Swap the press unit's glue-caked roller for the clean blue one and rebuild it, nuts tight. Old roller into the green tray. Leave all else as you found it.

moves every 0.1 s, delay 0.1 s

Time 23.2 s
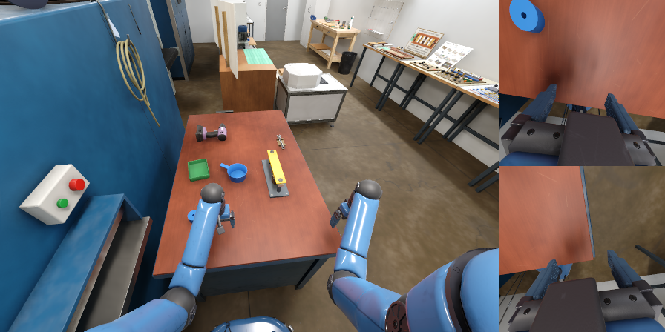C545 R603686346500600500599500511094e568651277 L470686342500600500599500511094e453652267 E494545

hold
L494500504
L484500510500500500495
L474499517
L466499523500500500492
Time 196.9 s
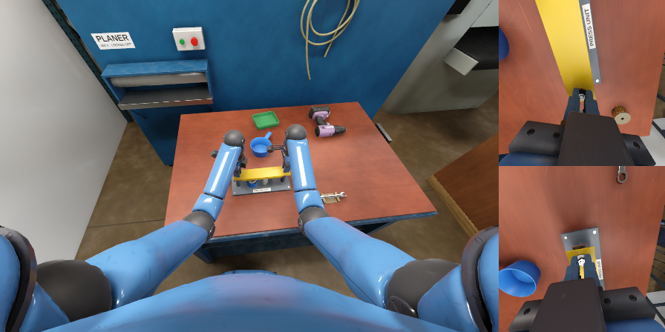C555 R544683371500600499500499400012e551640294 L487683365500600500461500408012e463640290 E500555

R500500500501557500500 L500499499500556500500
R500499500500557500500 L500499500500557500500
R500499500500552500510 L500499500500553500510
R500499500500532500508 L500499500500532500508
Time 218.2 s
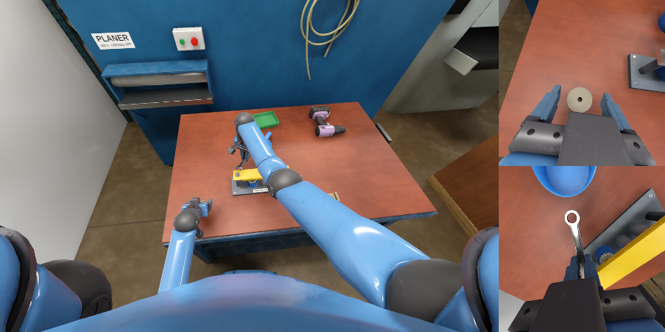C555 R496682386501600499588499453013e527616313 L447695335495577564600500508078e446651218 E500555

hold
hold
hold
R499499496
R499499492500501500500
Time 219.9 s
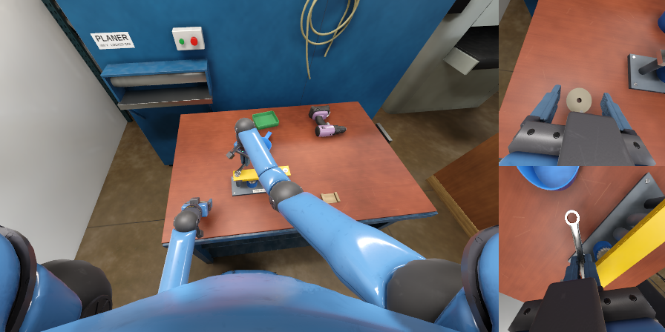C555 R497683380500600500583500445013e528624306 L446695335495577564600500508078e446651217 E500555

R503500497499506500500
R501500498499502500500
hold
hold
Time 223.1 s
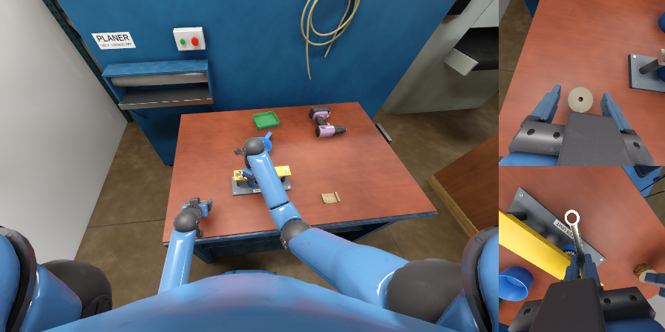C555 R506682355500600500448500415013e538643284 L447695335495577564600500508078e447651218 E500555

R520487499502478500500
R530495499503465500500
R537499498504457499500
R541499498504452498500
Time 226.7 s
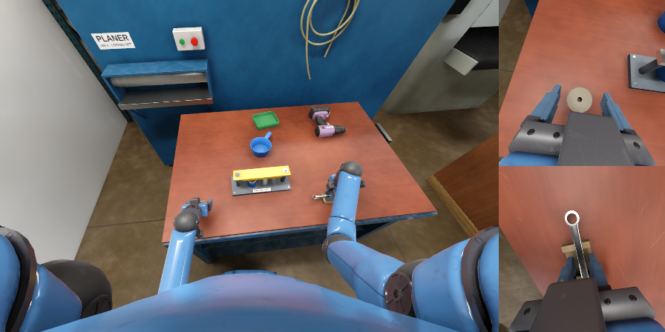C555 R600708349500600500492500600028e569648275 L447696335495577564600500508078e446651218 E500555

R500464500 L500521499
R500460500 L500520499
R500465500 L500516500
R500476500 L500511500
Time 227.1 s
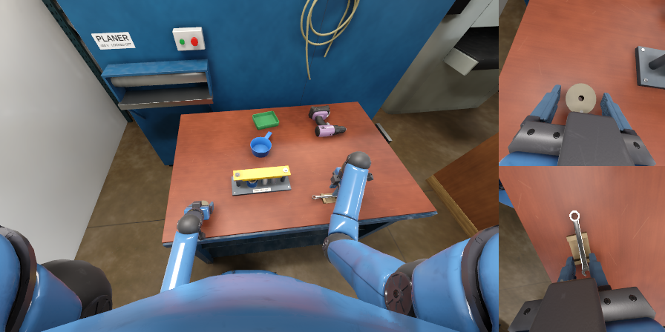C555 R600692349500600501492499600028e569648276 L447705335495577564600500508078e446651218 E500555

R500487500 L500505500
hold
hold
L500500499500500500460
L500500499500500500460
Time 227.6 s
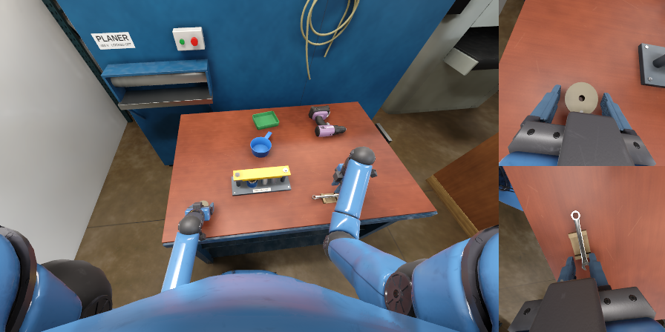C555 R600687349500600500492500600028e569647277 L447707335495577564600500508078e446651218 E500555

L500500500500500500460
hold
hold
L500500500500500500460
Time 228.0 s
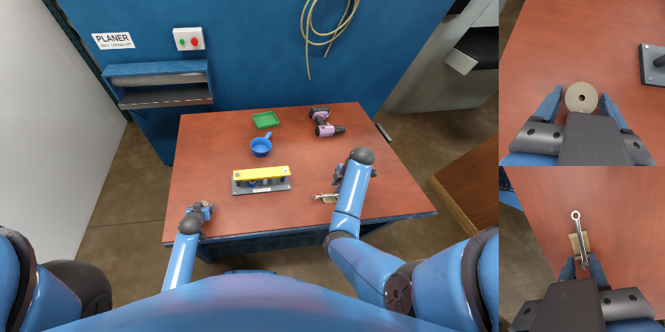C555 R600687349500600500492500600028e569647277 L447707335495577564600500508065e446651218 E500555

L500500500500500500490
L500500500500500500490
L500500500500500500490
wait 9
R493489502 L499486500
R484478504501500499500 L499470502
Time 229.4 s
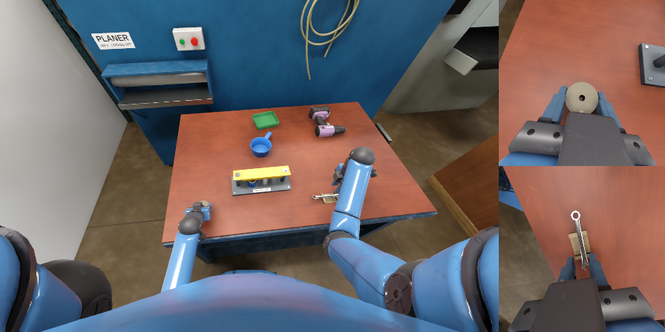C555 R600687349500600500492500600028e569647277 L447707335495577564600500508055e446651219 E500555

R478469506506500497500 L499458508
R473463508512500496500 L497453516
R472460509515499496500 L496455527
R472460509515499497500 L495460536
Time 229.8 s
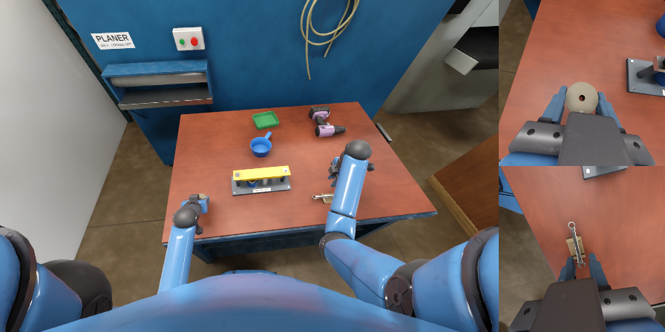C555 R591674352504599510492490599028e566648276 L446690339495577564600500508055e447652221 E500555

R472461510515500499500 L494463540
R473463510514500500500 L494463540
R478470508511500500500 L495463539
R484478505507500500500 L495463539500499500500
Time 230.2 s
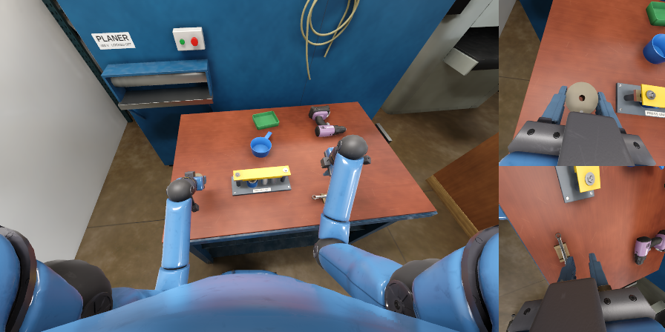C555 R578657356507594532490468594028e561649274 L443673355495577564600500508055e447654242 E500555

R492488502 L495463538
R498496501501500500500 L495464537
L496471530501500500500
L497479521
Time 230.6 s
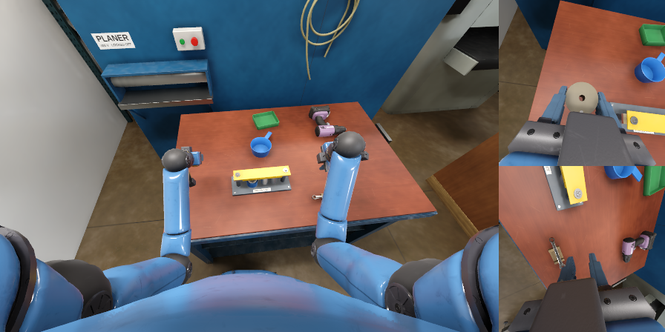C555 R574651357507592539490462592028e560649275 L441657373494577564600500509055e447652266 E500555

L498488511
hold
hold
hold
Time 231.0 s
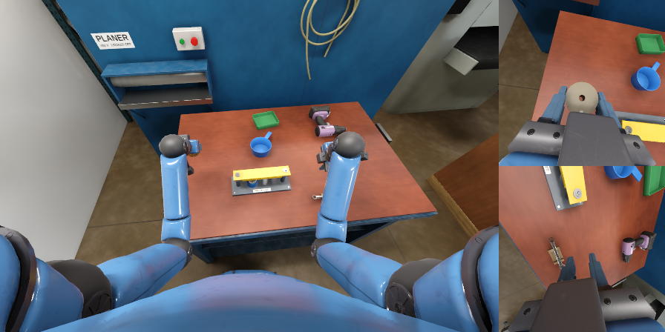C555 R574651357507592539490462592028e560649274 L440652379494577564600500509055e446649273 E500555

hold
hold
R501500500
R501500500
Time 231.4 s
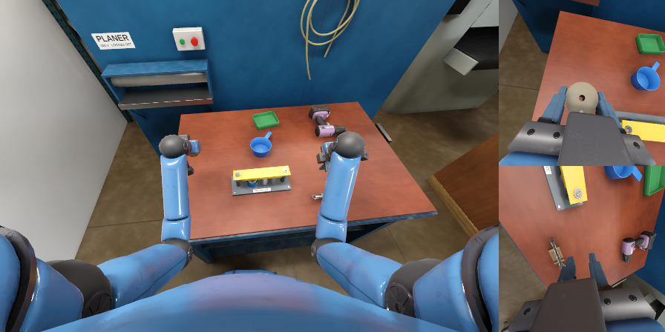C555 R574651357507592539490462592028e560649275 L440652379494576564600500509055e446649273 E500555

hold
hold
hold
B499502499
B499506499
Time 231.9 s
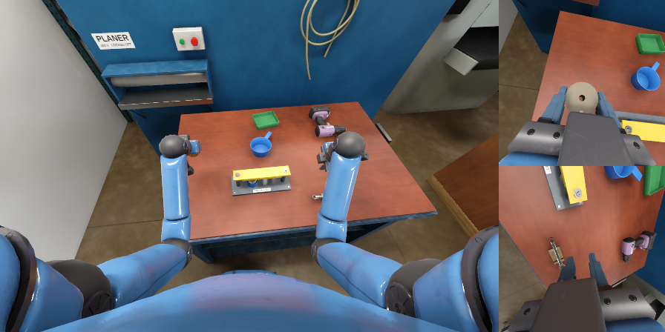C555 R574651357507592539490462592028e560649275 L440652379494576564600500509055e446649273 E500555

B498511498
L498499499 B496515497
B495519496
B494523495
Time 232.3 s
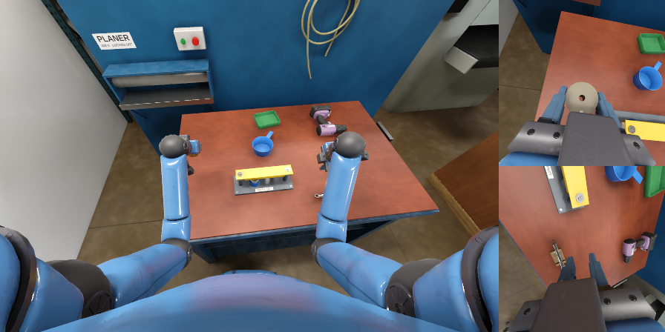C555 R574651357507592538490462592028e561649275 L440652378494577564600500509055e447649273 E500555

B493527494
B492530493
B492534492
B491537491
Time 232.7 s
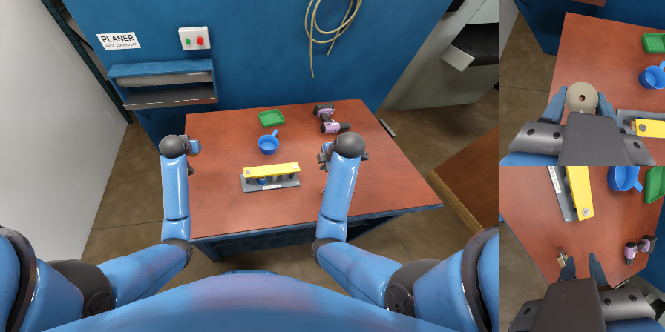C555 R574651357507592539490462592028e562649275 L440651378494576564600500509055e448649274 E500555

B490540491
B489543491
B488546490
B488548489
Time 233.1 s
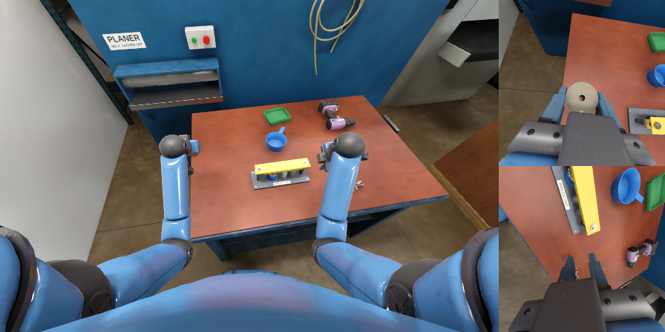C555 R574651357507592539490462592028e562649275 L440651378494576564600500509055e448649274 E500555

B488550488
B487552488
B487553488
B487554488
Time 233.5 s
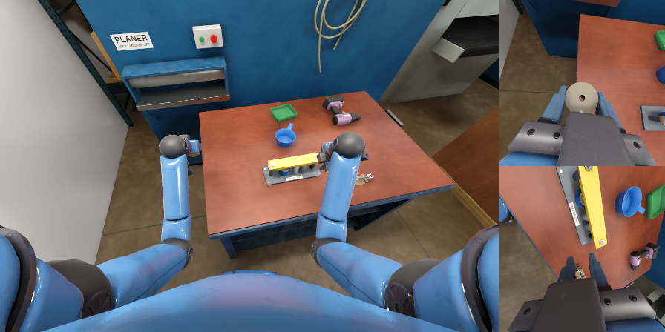C555 R574651357507592539490462592028e563649276 L440651378494576564600500509055e449649274 E500555

B487554488
B486555488
B486555488
B486555488
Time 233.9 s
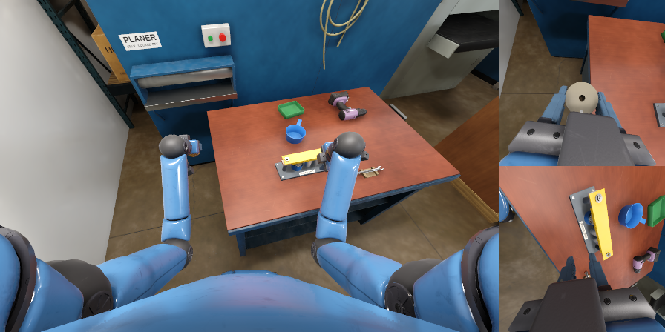C555 R574651357507592539490462592028e563649276 L440651378494576564600500509055e449649274 E500555

B487553488
B487553488
B487551488
B488549489
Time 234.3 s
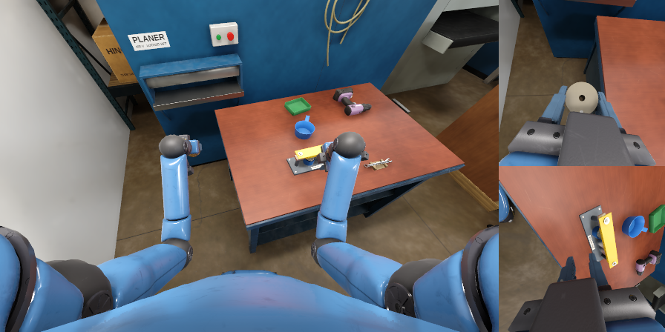C555 R574651357507592539490462592028e563649276 L440651379494576564600500509055e449649274 E500555

B489547489
B489545490
B489543491
B490540491
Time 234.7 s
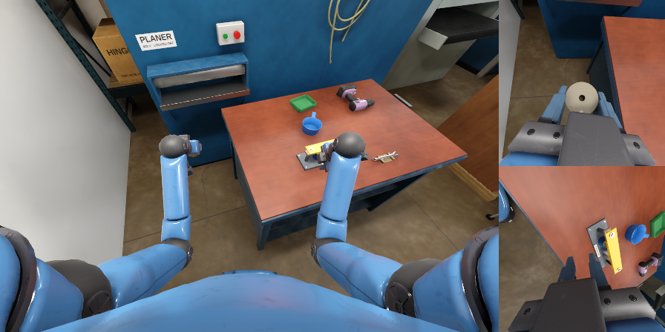C555 R574651357507592539490462592028e563649275 L440652378494576564600500509055e449649274 E500555

B491537491
B491533492
B492529494
B494526495
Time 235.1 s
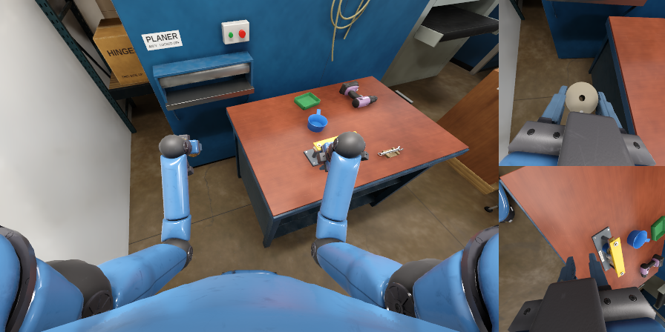C555 R574651357507592539490462592028e562649275 L440652379494576564600500509055e448649274 E500555

B495522495
B495518495
B496513497
B498509498
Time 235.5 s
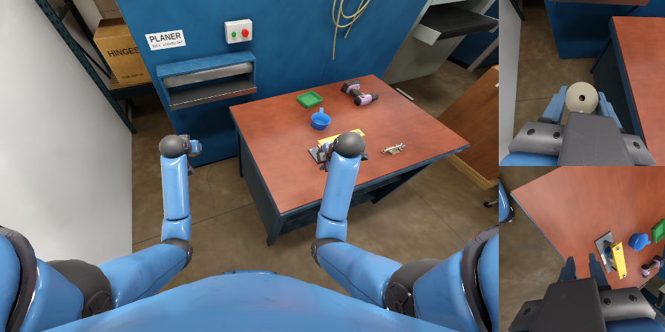C555 R574651357507592539490462592028e562649275 L440652378494576564600500509055e448649273 E500555

R502500500 B499505499
hold
hold
hold
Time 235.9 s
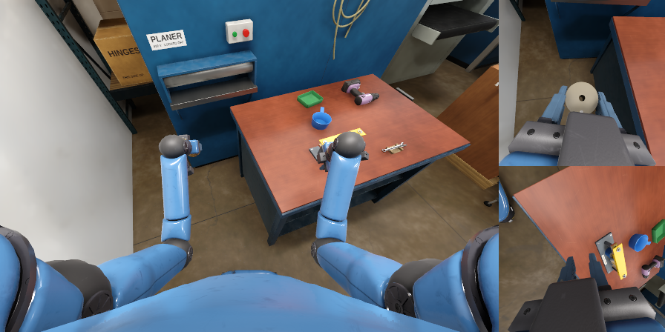C555 R574651357507592539490462592028e560649275 L440651379494576564600500509055e446649273 E500555

hold
hold
hold
B501502498
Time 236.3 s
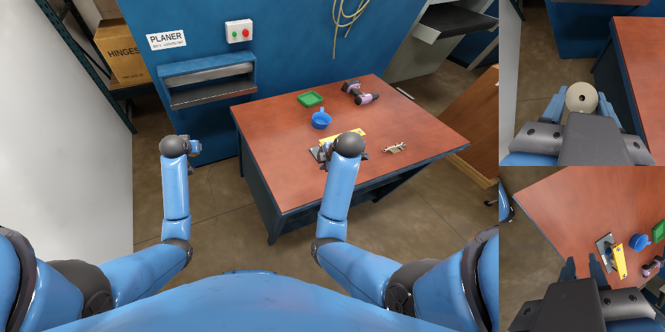C555 R574651357507592539490462592028e560649275 L440651378494576564600500509055e446649273 E500555

B503505495
B506509491
B509513488
B512516484
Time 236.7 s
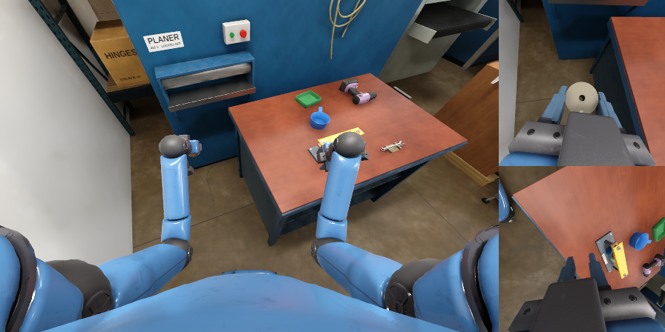C555 R574651357507592539490462592028e560649275 L440651379494576564600500509055e446649273 E500555

B514520480
B517524477
B519527473
B521529470
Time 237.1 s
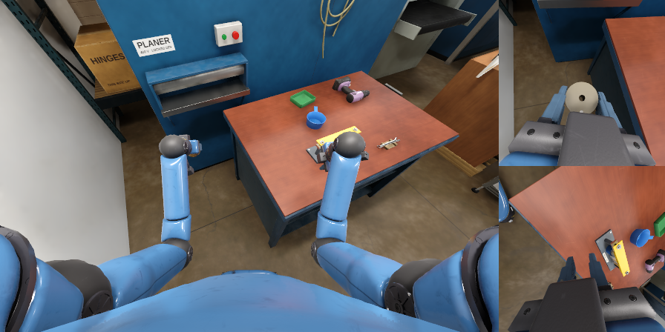C555 R574651357507592539490462592028e561649274 L440651379494576564600500509055e447649272 E500555

B523532467
B526536464
B528539461
B530541459
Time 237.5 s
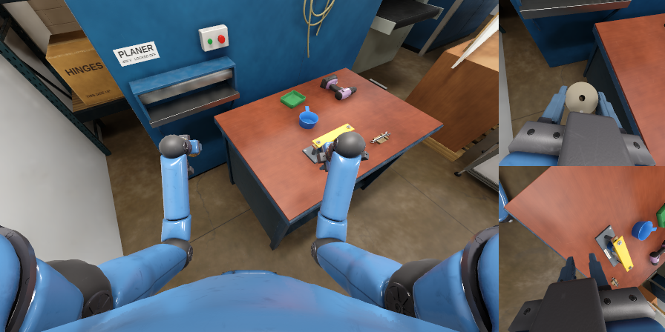C555 R574651357507592539490462592028e561649275 L440651379494576564600500509055e447649271 E500555

B532543457
B534545454
B535547452
B536548451
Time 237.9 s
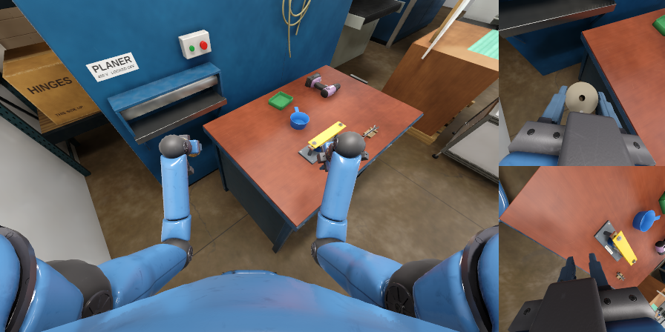C555 R574651357507592539490462592028e562649274 L440651379494576564600500509055e448649271 E500555

B537549449
B538551448
B539552448
B540553446
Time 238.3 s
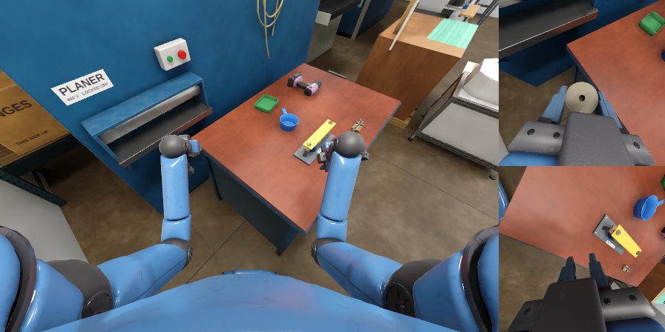C555 R574651357507592539490462592028e562649274 L440651379494576564600500509055e448649271 E500555

B539552446
B539552446
B539552447
B540553447
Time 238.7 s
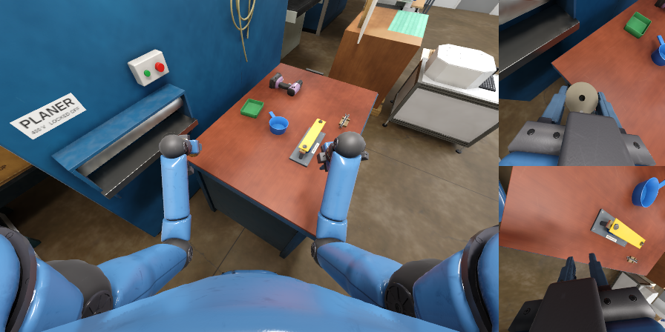C555 R574651357507592539490462592028e563649274 L440651379494576564600500509055e449649270 E500555

B539552448
B538550448
B537549449
B535548452
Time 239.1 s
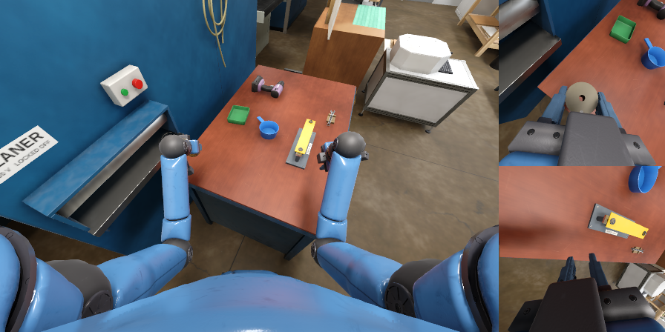C555 R574651357507592539490462592028e563649274 L440652379494576564600500509055e449649270 E500555

B534546453
B533544454
B531542457
B529540460
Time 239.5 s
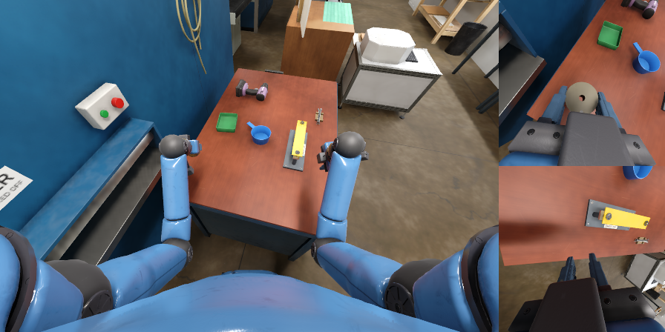C555 R574651357507592539490462592028e562649274 L440652379494576564600500509055e448649271 E500555

B527538463
B525535465
B523532468
B520528471
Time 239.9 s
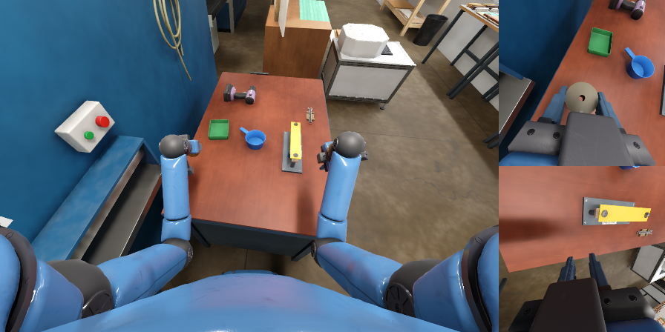C555 R574651357507592539490462592028e562649274 L440652378494577564600500509055e448649271 E500555

B518525474
B516522478
B513519482
B510515485
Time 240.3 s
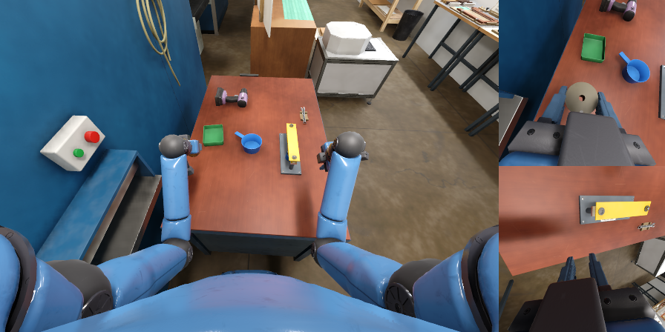C555 R574651357507592538490462592028e561649274 L440652378494577564600500509055e447649272 E500555

B508512488
B505508492
B502504497
hold
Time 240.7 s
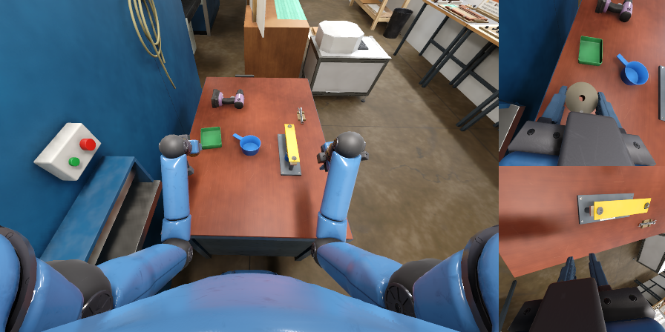C555 R574651357507592538490462592028e561649274 L440652378494577564600500509055e447649273 E500555

hold
hold
hold
hold
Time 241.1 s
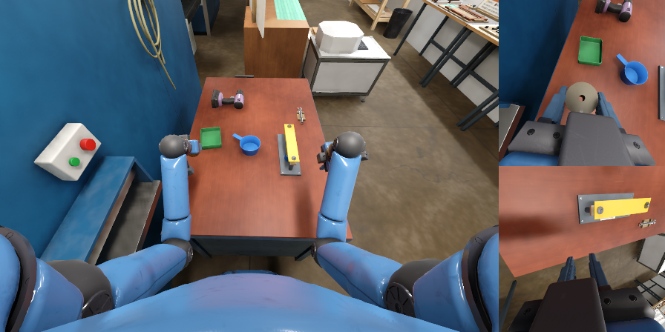C555 R574651357507592539490462592028e560649275 L440651379494576564600500509055e446649274 E500555

hold
R500503500e500503500 L500503500e500503500
R500509499e500509500 L500508499e500509500
R501514499e500515500 L501514499e500515500
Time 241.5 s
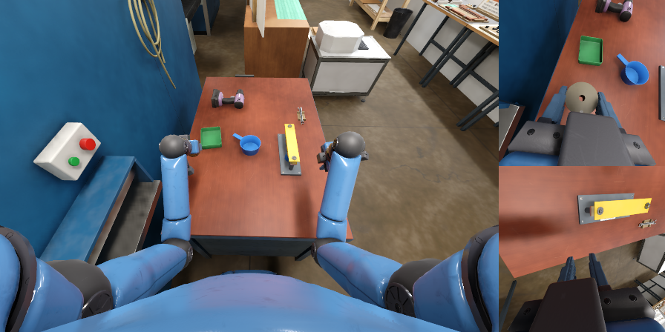C555 R574651357507592538490462592028e560648275 L440652379494576564600500509055e446649273 E500555

R501519500e500519500 L501518500e500519500
R500523500e500521498 L500523500e500521498
R499524500e499521497 L499524500e500521497
R499521500e500520499 L499521500e500520499
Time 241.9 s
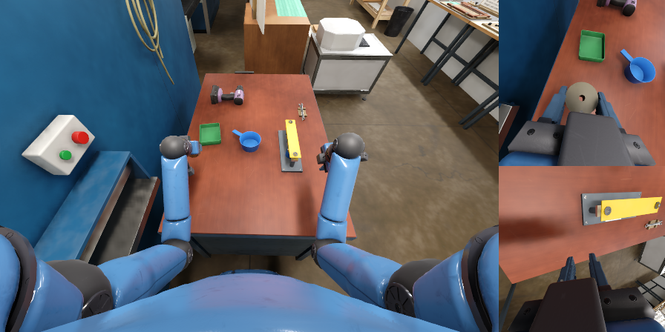C555 R574652357507592538490462592028e560648274 L440653378494576564600500509055e446649273 E500555

R500519500e500520500 L500519499e500520500
R501519499e500520500 L501519499e500520500
R501520499e500520500 L501520499e500520500
R500520500e500520500 L500520500e500520500
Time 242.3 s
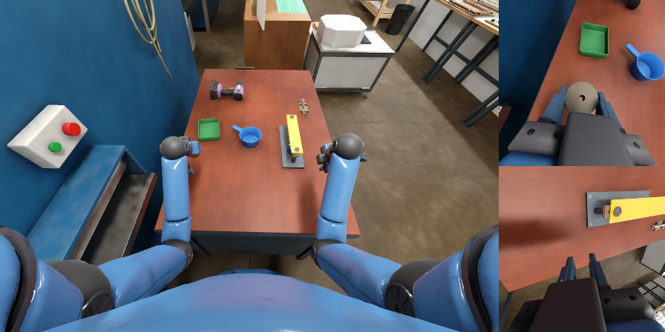C555 R574653357507592539490462592028e560648274 L440653379494576564600500509055e446649272 E500555

R500519500e500520501 L500518500e500520501
R500520500e500520500 L500519500e500520500
R500518500e500520500 L500518499e500520500
R500519499e500520500 L500519499e500520500
